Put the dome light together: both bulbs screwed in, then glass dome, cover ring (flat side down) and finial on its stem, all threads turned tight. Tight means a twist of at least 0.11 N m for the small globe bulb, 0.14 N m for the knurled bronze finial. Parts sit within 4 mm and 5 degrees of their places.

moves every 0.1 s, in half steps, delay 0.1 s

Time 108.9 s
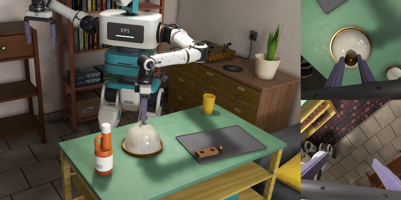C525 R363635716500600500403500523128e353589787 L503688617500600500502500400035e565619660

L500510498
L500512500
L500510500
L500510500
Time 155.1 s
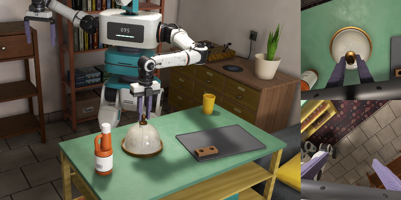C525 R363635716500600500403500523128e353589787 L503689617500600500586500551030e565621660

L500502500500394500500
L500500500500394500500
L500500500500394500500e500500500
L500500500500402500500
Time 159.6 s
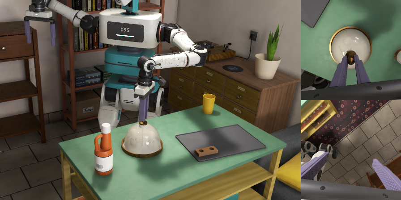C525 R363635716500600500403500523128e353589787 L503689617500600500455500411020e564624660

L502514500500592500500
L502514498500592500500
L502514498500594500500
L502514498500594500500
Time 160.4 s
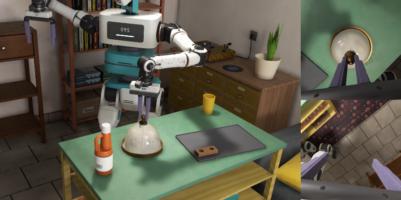C525 R363635716500600500403500523128e353589787 L503689617500600500404500529020e564624660

L500512498500560502500
L500512498500532502500
hold
hold
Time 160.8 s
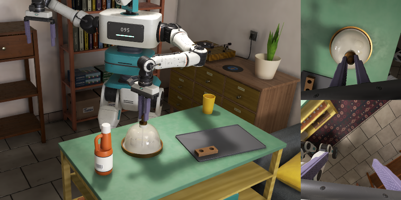C525 R363635716500600500403500523128e353589787 L503689617500600500425500566020e564624660

L500508500500500502510
L500502500
hold
L500500500500492500500
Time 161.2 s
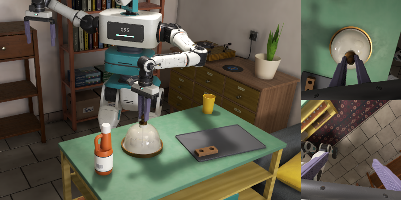C525 R363635716500600500403500523128e353589787 L503690617500600500425500567030e564624661

L500500500500454500500
L498500498500414500500
L500500500500398500500e502498500
L500500500500394500500
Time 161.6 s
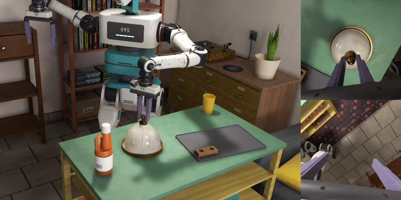C525 R363635716500600500403500523128e353589787 L503690617500600500407500537030e564625661

L500500500500394500500
L500500500500394500500
L500502500502392500500
L500500500502392500500
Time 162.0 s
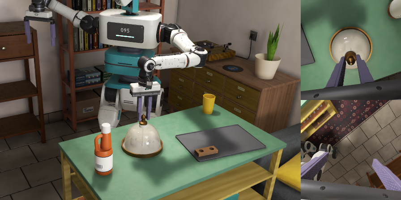C525 R363635716500600500403500523128e353589787 L503690617500600500409500459030e565626661

L500500500500394498500e498500500
L500500500500394498500
L500500500500394500500
L500502500500394500500
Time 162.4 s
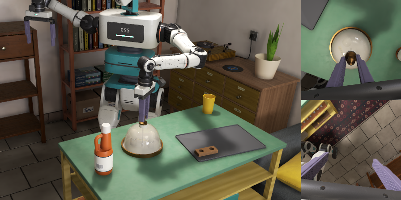C525 R363635716500600500403500523128e353589787 L503689617500600500468500405030e564627661

L500500500500392500500e500502500
L500500500500392500500
L500500500502394500500
L500500500502394500500
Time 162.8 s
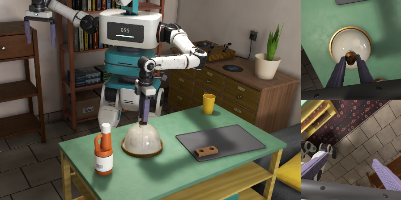C525 R363635716500600500403500523128e353589787 L503689617500600499548500412030e564628661

L500500500500394498500e498502500
L500502502500394498500
L500500500500392500500
L500500500500392500500
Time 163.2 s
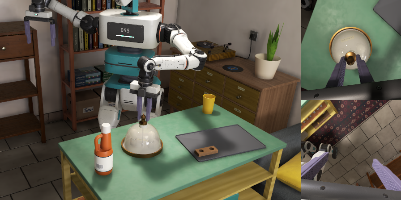C525 R363635716500600500403500523128e353589787 L503690617500600500597500475030e564629661

L500500500500394500500e500500500
L500500500500394500500
L500500500500392500500
L500502500500392500500
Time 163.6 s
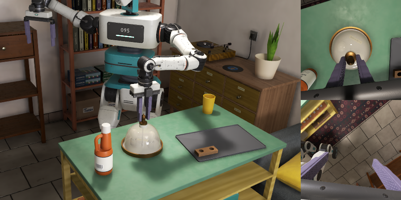C525 R363635716500600500403500523128e353589787 L503689617500600500585500553030e564630661

L500500500500394500500
L500500500500394500500
L500500500500394500500e502504502
L500500500500400500500
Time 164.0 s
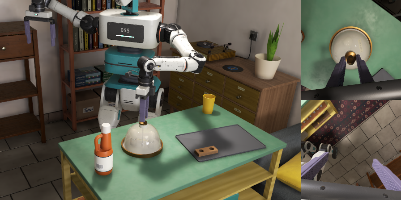C525 R363635716500600500403500523128e353589787 L503690617500600500519500598030e563633661

L500500500500438500500
hold
L500500500500498500500
hold
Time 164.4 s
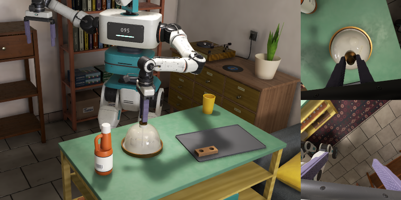C525 R363635716500600500403500523128e353589787 L503690617500600500471500596030e563634662

L500498500500500500470
hold
L500496500
hold
hold
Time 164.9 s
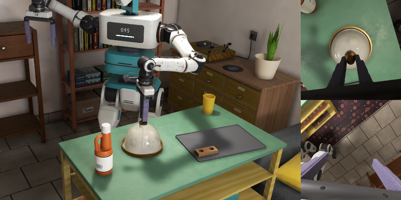C525 R363635716500600500403500523128e353589787 L503689617500600500471500596020e563634662

L500500500
L500504500500506500500
L500508500500540500500
L500512500500574500500
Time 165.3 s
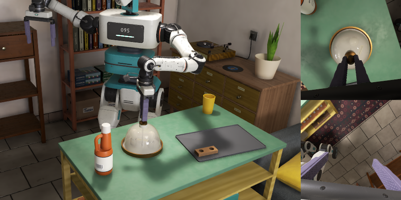C525 R363635716500600500403500523128e353589787 L503689617500600500477500597019e563634661

L500514500500588500500
L500514500500592502500
L500514500500592502500
L500514500500592500500
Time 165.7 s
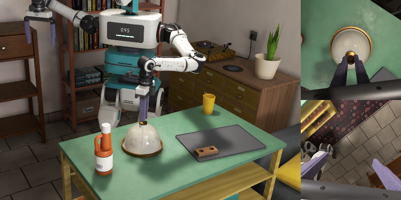C525 R363635716500600500403500523128e353589787 L503689617500600500541500591019e563633661

L500514500500592500500
L500514500500592500500
L500514500500592502500
L500514502500594502500
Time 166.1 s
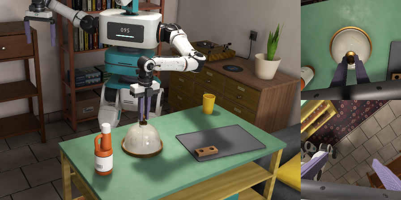C525 R363635716500600500403500523128e353589787 L503689617500600500590500543019e563632661

L502514502500594502500
L502514502500592502500
L502514502500592502500
L502514502500592500500
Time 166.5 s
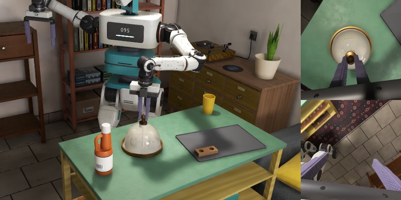C525 R363635716500600500403500523128e353589787 L503689617500600500597500475019e563631661

L502514502500592500500
L502514500500592500500
L502516500500592500500
L502516500500592500500
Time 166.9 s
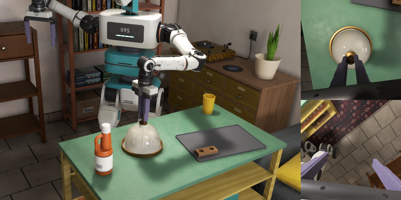C525 R363635716500600500403500523128e353589787 L503689617500600500558500419019e563630661

L504516500500592500500
L504514500500592500500
L504514500500592500500
L502514500500592500500
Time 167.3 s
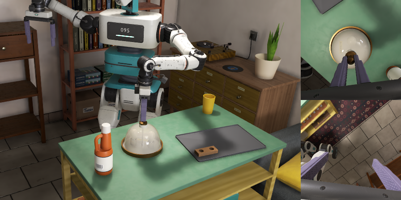C525 R363635716500600500403500523128e353589787 L503689617500600500492500400019e563630661

L502514500500592500500
L502514498500592500500
L502514498500592500500
L502514498500592500500
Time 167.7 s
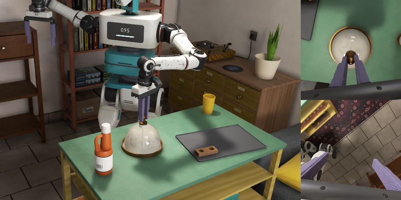C525 R363635716500600500403500523128e353589787 L503689617500600500430500429019e564629661

L502514498500592500500
L502514498500592500500
L502514498500592500500
L502514498500592502500
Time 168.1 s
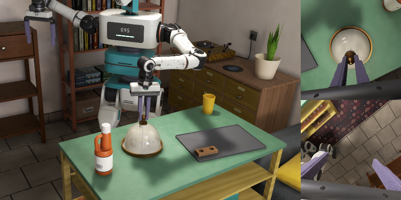C525 R363635716500600500403500523128e353589787 L503689617500600500400500490019e564628661

L502514498500592502500
L500514498500592502500
L500514498500582502500
L500514498500548502500
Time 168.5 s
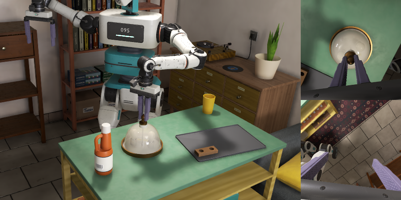C525 R363635716500600500403500523128e353589787 L503689617500600500417500556019e564628661

hold
hold
L500508498500500500510
L500502498
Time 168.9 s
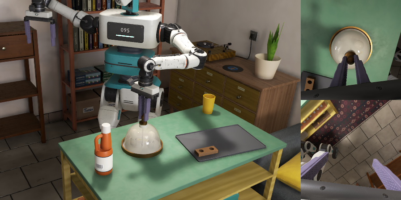C525 R363635716500600500403500523128e353589787 L503689617500600500425500566019e564628661

hold
L500500498500494502500
L500500500500458502500
L500500500500418500500
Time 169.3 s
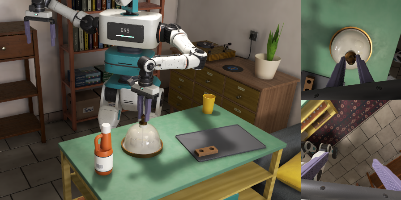C525 R363635716500600500403500523128e353589787 L503689617500600500421500561029e564628661

L500502500502402498500e498500500
L500502500502400500500
L500500500500400500500
L500500500500400500500
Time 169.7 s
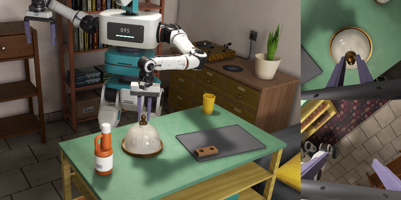C525 R363635716500600500403500523128e353589787 L503689617499600500400499492029e564628661

L500500502500400498500
L500500500500400498500
L500500500500400500500e498504500
L500502500500400500500
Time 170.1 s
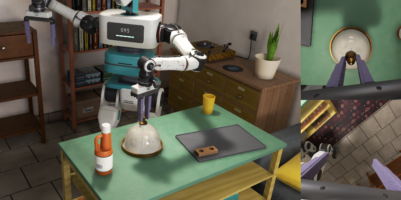C525 R363635716500600500403500523128e353589787 L503689617500600500434500425029e564631661

L500502500500400500500
L500500500502400500500
L500498500502400500500e498502500
L500502500500400498500
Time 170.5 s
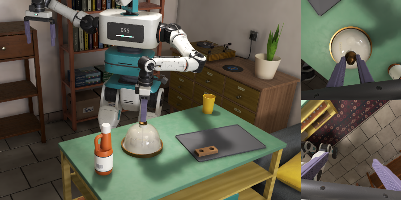C525 R363635716500600500403500523128e353589787 L503689617499600500505500400029e563632661

L500502500500400498500
L500500500500406500500
L500500500500442500500
L500500500500480500500
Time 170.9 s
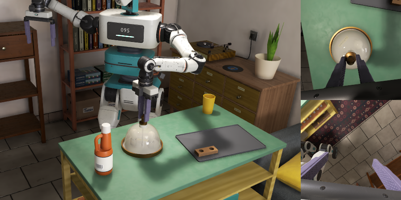C525 R363635716500600500403500523128e353589787 L503690617500600500568500427029e563634662

L500500500
hold
L500500500500502500471
hold
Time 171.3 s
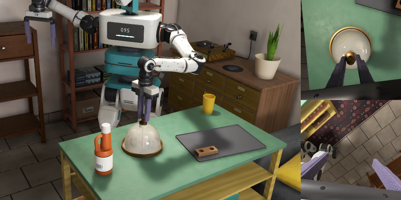C525 R363635716500600500403500523128e353589787 L503690617500600500571500429029e563634662

hold
hold
hold
hold
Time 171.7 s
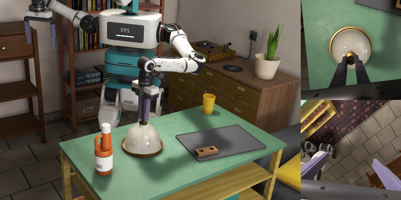C525 R363635716500600500403500523128e353589787 L503690617500600500571500429020e563634662

L500504500
L500508500
L500514500
L500516500
hold
L502514500
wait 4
L500514500500506500500
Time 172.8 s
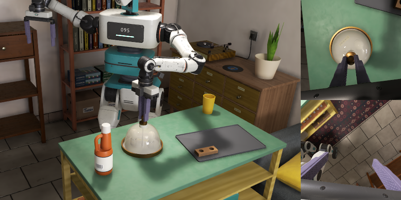C525 R363635716500600500403500523128e353589787 L503690617500600500571500429020e563634662

L500514500500538500500
L500514500500574500500
L500514500500588500500
L500514500500592500500
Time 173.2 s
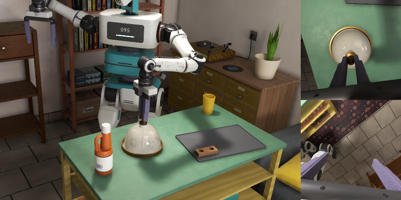C525 R363635716500600500403500523128e353589787 L503690617500600500548500412020e563634662

L500514500500592500500
L500514500500592500500
L500514500500594500500
L500514500500594500500
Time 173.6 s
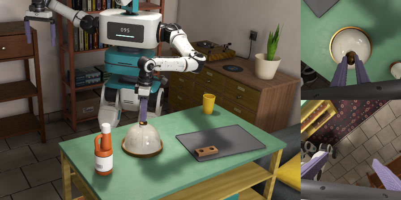C525 R363635716500600500403500523128e353589787 L503690617500600500481500402020e563632661

L500514500500586500500
L500502498500484500500
hold
hold
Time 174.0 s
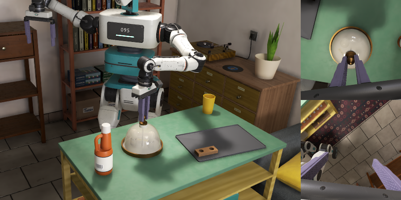C525 R363635716500600500403500523128e353589787 L503690617500600500448500415020e563632661

hold
L500500502500500500500
L500502502500504500500
L500506502500522500500
L500510502500546500500
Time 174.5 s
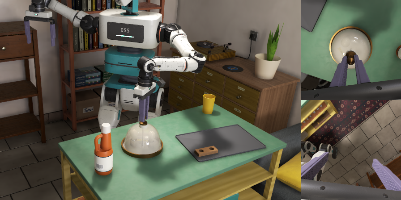C525 R363635716500600500403500523128e353589787 L503690616500600500455500411020e563632661

L500512500500558500500
L500514500500560500500
L502514500500560500500
L502512500500556500500
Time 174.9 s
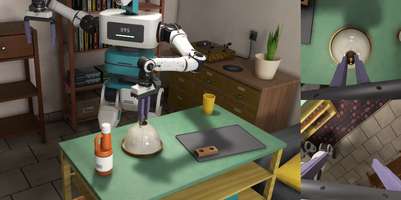C525 R363635716500600500403500523128e353589787 L503690617500600500426500432020e563632661

L502512500502536500500
L502512502502516500500
hold
hold
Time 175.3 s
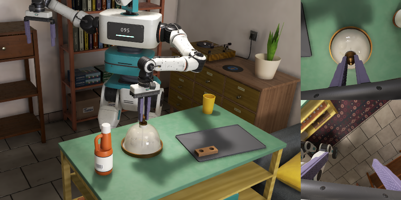C525 R363635716500600500403500523128e353589787 L503690616499600500412499452020e563632661

L502506500500506498510
L502502500
hold
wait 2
L500498500500502500500
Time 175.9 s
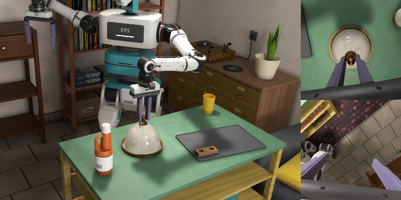C525 R363635716500600500403500523128e353589787 L503690617500600500412500453029e563632661

hold
hold
hold
L500486500500500500540
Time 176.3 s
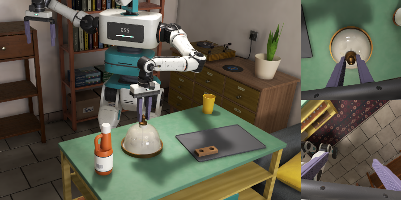C525 R363635716500600500403500523128e353589787 L503690617500600500411500454029e563632661

L502468504500500500540
L504444517500500500540
L509428533500500500540e522466502
L517428554500500500538e537452508
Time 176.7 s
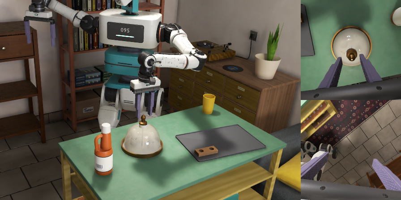C525 R363635716500600500403500523128e353589787 L504683618500600500411500454062e564629661

L523440573e552450518
L526458583e556464524
L526474583e546480523
L519486564
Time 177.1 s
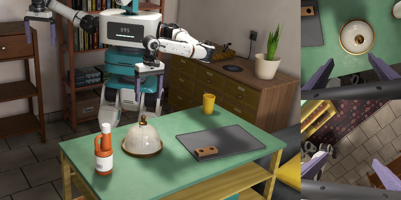C525 R363635716500600500403500523128e353589787 L508669633500600499411499454100e574619665

L512494539
L506498519
hold
L500502502
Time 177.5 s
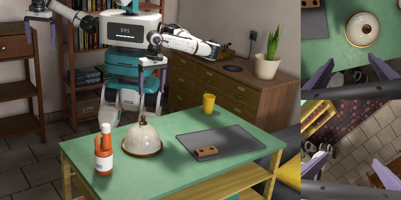C525 R363635716500600500403500523128e353590787 L511667643500600500411500454100e580618668

hold
hold
hold
hold
